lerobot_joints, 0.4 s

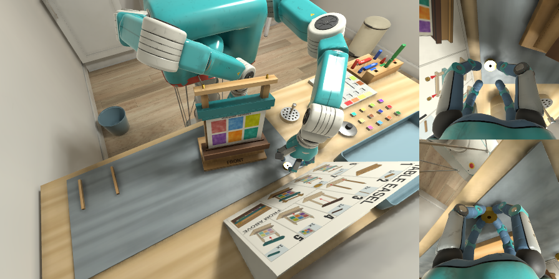R joints 113 19 -105 110 99 -54 101, 314 12 25, 1 1 -100, 100 9 1, 20, tips 0 -17 122, 17 0 122, 0 17 122, -17 0 122. L joints 98 19 -94 45 -71 79 -87, 591 75 67, -1 0 -100, -64 -77 1, 39, tips 0 26 123, 26 0 123, 0 -26 123, -26 0 123. Torso joints 372. Base. Camera 772 -273 646, -52 19 -83, 37 93 -2
{"right_j1.pos": 112.9, "right_j2.pos": 19.3, "right_j3.pos": -104.9, "right_j4.pos": 109.9, "right_j5.pos": 99.1, "right_j6.pos": -53.9, "right_j7.pos": 101.2, "right_grip.pos": 16, "right_thumb_x.pos": 0.0, "right_thumb_y.pos": -16.8, "right_thumb_z.pos": 121.7, "right_index_x.pos": 17.1, "right_index_y.pos": 0.0, "right_index_z.pos": 121.6, "right_middle_x.pos": 0.0, "right_middle_y.pos": 17.0, "right_middle_z.pos": 121.6, "right_ring_x.pos": -16.7, "right_ring_y.pos": 0.0, "right_ring_z.pos": 121.6, "left_j1.pos": 97.9, "left_j2.pos": 19.1, "left_j3.pos": -94.4, "left_j4.pos": 44.8, "left_j5.pos": -70.6, "left_j6.pos": 79.4, "left_j7.pos": -87.5, "left_grip.pos": 31, "left_thumb_x.pos": 0.0, "left_thumb_y.pos": 26.0, "left_thumb_z.pos": 123.4, "left_index_x.pos": 26.3, "left_index_y.pos": 0.0, "left_index_z.pos": 123.1, "left_middle_x.pos": 0.0, "left_middle_y.pos": -26.1, "left_middle_z.pos": 123.1, "left_ring_x.pos": -25.9, "left_ring_y.pos": 0.0, "left_ring_z.pos": 123.3, "t1.pos": 372.4, "forward.pos": 0.0, "left.pos": 0.0, "turn_left.pos": 0.0}

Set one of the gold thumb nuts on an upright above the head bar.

{"right_j1.pos": 114.1, "right_j2.pos": 20.8, "right_j3.pos": -103.4, "right_j4.pos": 110.9, "right_j5.pos": 100.8, "right_j6.pos": -55.2, "right_j7.pos": 100.4, "right_grip.pos": 4, "right_thumb_x.pos": 0.0, "right_thumb_y.pos": 0.8, "right_thumb_z.pos": 111.4, "right_index_x.pos": -8.5, "right_index_y.pos": 0.0, "right_index_z.pos": 105.8, "right_middle_x.pos": 0.0, "right_middle_y.pos": -8.6, "right_middle_z.pos": 106.3, "right_ring_x.pos": 8.8, "right_ring_y.pos": 0.0, "right_ring_z.pos": 105.8, "left_j1.pos": 97.9, "left_j2.pos": 19.2, "left_j3.pos": -94.4, "left_j4.pos": 44.8, "left_j5.pos": -70.6, "left_j6.pos": 79.4, "left_j7.pos": -87.5, "left_grip.pos": 31, "left_thumb_x.pos": 0.0, "left_thumb_y.pos": 26.8, "left_thumb_z.pos": 122.9, "left_index_x.pos": 26.6, "left_index_y.pos": 0.0, "left_index_z.pos": 123.1, "left_middle_x.pos": 0.0, "left_middle_y.pos": -26.5, "left_middle_z.pos": 123.2, "left_ring_x.pos": -25.4, "left_ring_y.pos": 0.0, "left_ring_z.pos": 122.9, "t1.pos": 372.4, "forward.pos": 0.0, "left.pos": 0.0, "turn_left.pos": 0.0}
